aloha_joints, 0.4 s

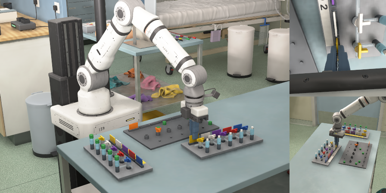R joints -5 35 92 0 53 -73, 637 53 907, 1 0 -100, 98 -20 1, 2. Torso joints 445. Base. Camera 1713 -1031 1604, -74 59 -34, 63 77 -3
[-0.093, 0.607, 1.608, -0.004, 0.917, -1.276, 0.02, 0.445, 0.000, 0.000, 0.000]

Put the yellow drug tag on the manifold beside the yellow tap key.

[-0.093, 0.614, 1.611, -0.003, 0.908, -1.276, 0.00, 0.445, 0.000, 0.000, 0.000]
